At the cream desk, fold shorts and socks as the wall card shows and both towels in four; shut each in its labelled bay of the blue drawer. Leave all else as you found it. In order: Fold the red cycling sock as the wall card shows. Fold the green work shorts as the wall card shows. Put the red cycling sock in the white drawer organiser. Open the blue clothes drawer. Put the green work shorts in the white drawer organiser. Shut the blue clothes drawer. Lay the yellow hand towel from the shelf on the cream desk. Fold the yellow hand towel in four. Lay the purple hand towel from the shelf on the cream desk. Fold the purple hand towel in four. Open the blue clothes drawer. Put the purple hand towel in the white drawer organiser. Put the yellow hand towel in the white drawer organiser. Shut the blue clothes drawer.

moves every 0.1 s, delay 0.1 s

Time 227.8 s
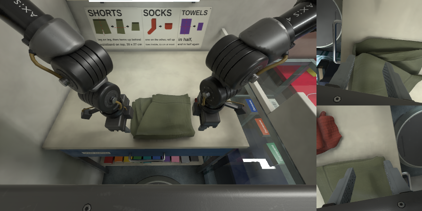C555 R549614316504600507494507400050e598512318 L470615315510599512506488599050e422502319 E500554

R536499522495503502500 L469497518498502507500e467509497
R537497523495503502500 L469496518498502507500e468510497
R534496521496503502500 L471495518498502506500e471511497
R522497514 L481496512499501504500e482508498
hold
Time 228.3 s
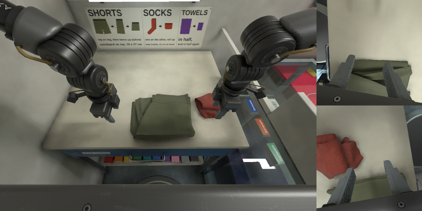C555 R566613326500600499489499401050e618516309 L456613323500600508510492599050e407507317 E500554

L499500500
hold
hold
hold
R500503513499499500540
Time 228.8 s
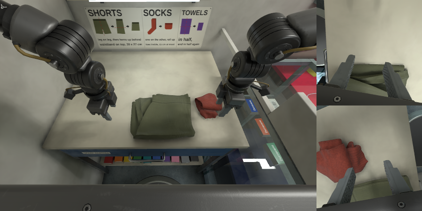C555 R566613326500600500489500401050e617516310 L456613323500600509510492599050e407507317 E500554

R500505527499499500540
R501507535500499500540
R501507535500500500540e489505509
R501510533500500500537e487506510
R501514530500499500500
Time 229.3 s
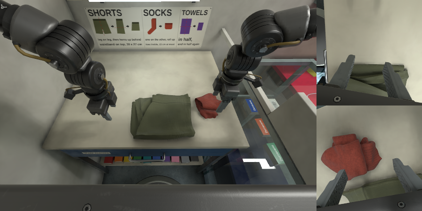C555 R566617341500600498490498401102e613519314 L456613323500600509510491599050e407507317 E500554

R500518524
R500520518
R500522512
R500522508
R500518505
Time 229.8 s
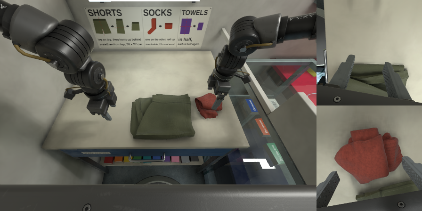C555 R566627349500600498491498400110e609526319 L456613323500600509510491599050e407507317 E500554

R500515503
R500513501
R500513500
R500513499
R500513499
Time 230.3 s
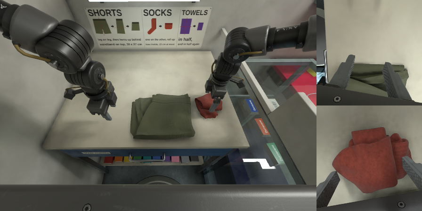C555 R566633350500600498491498400110e608532320 L456613323500600509510491599050e407507317 E500554

R500508499
hold
hold
hold
hold
hold
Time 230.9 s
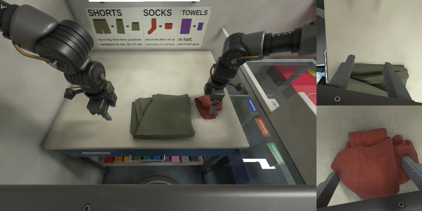C555 R566636350500600498491498400110e608533321 L456613323500600509510491599050e407507317 E500554

hold
R500501500
R500502500
R500503500
R500503500
hold
R500502500
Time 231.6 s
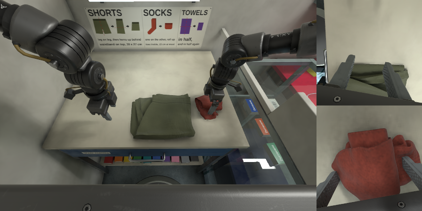C555 R566637350500600498491498400110e608534321 L456613323500600509510491599050e407507317 E500554

R500502500
R500503500
hold
hold
hold
R501502500
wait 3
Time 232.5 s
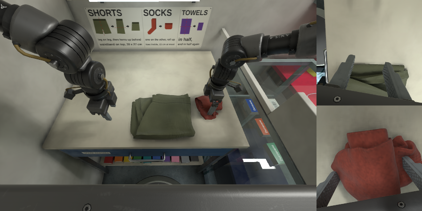C555 R567638350500600498491498400110e608535321 L456613323500600509510491599050e407507317 E500554

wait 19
R500501500500500500494
hold
hold
hold
R500502500501500500494
hold
R501501500500500500494
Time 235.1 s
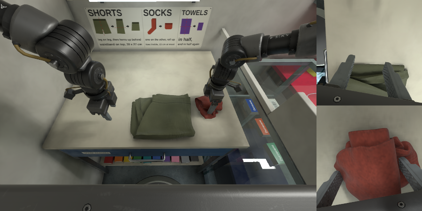C555 R566638350500600499491499400098e608535321 L456613323500600509510491599050e407507317 E500554

hold
R500502500500500500494
R500502500
R500501500501500500494
hold
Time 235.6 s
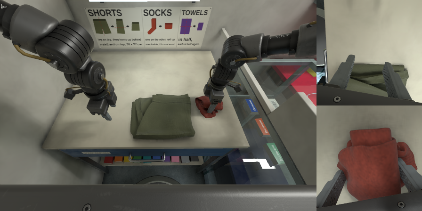C555 R567638350500600498491498400081e608535321 L456613323500600509510491599050e407507317 E500554

R500502500500500500494
hold
R500502500500500500494
hold
R501502500501500500494
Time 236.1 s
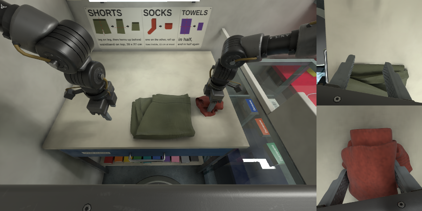C555 R567638350500600498491498400070e608535321 L456613323500600509510491599050e407507317 E500554

hold
R500502501500500500494
hold
R500502500500500500494
hold
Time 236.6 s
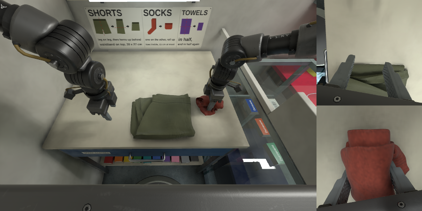C555 R566638350500600498491498400053e608535321 L456613323500600509510491599050e407507318 E500554

R501503500501500500494
hold
R500502500500500500494
hold
R500502501500500500494
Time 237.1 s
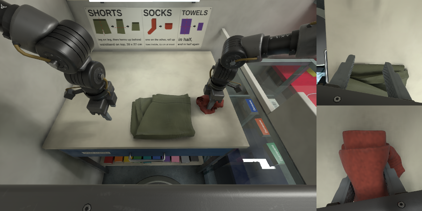C555 R567638350500600498491498400042e608535321 L456613323500600509510491599050e407507318 E500554

hold
R501503501501500500494
hold
R501502500500500500494
hold
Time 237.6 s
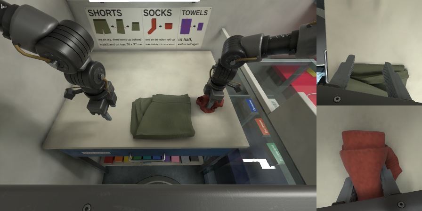C554 R567638350500600499491499400027e608535321 L456613323500600509510491599050e407507318 E500554

R500502500500500500494
R500503500
R500503500500500500494
R500502500
R500502501500500500494
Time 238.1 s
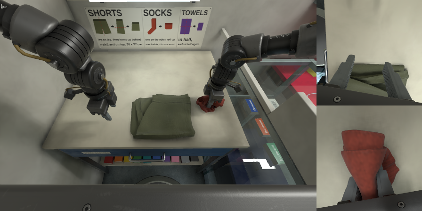C554 R567638350500600498491498400021e608535321 L456613323500600509510491599050e407507318 E500554

hold
hold
hold
R501503500501501500494
hold
R500502500500500500500
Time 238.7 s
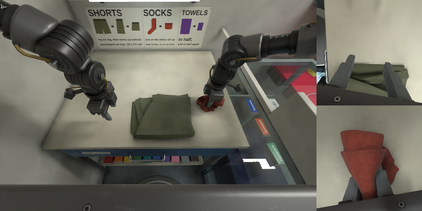C555 R567638350500600499491499400019e608535321 L456613323500600509510491599050e407507318 E500554

hold
hold
hold
hold
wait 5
R500493500
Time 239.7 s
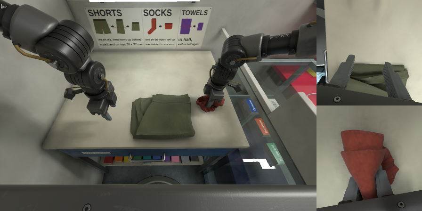C555 R567638350500600498491498400019e608535321 L456613323500600509510491599050e407507318 E500554

R499485500
R499479500500500500504
R498477499
R497477498
R497477498
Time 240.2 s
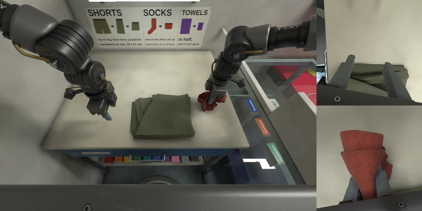C555 R566628350500600498491499400018e609529319 L456613323500600509510491599050e407507317 E500554

R495477497
R494476496
R492476494e497482496
R491477493e496483496
R491477493e497482495
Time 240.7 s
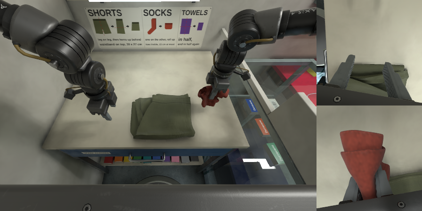C555 R562617348500600499491499400018e608521317 L456613323500600509510491599050e407507317 E500554

R492480493
R494486496
hold
hold
hold
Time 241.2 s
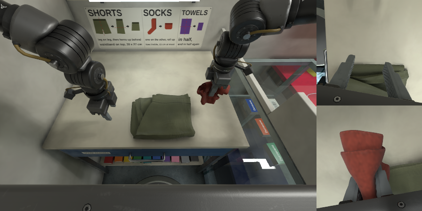C555 R560611346500600498491498400018e607517316 L456613323500600509510491599050e407507317 E500554

hold
hold
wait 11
B499500500
B498500500
B496500500
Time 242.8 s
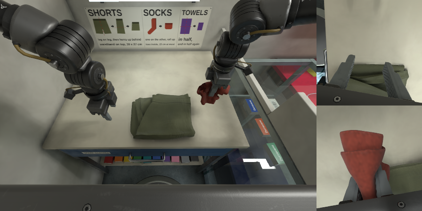C555 R560611346500600498491498400018e607517316 L456613323500600509510492599050e407507317 E500554

B494500499
B493500499
B492500498
B491500499
B490500499
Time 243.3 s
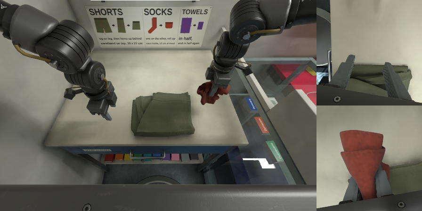C555 R560611346500600498491498400018e607517316 L456613323500600509510492599050e407507317 E500554

B489500499
B489500499
B489500499
B490500499
B491500499
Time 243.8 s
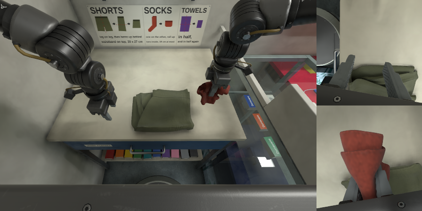C555 R560611346500600498491498400018e607517316 L456613323500600509510491599050e407507317 E500554

B492500500
B493500500
B494500501
B495500501
hold
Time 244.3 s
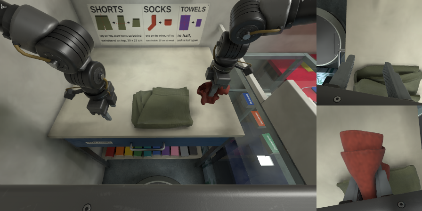C555 R560611346500600498491498400018e607517317 L456613323500600509510491599050e407507318 E500554

hold
B499500501
B497500501
B495500501
B494500501
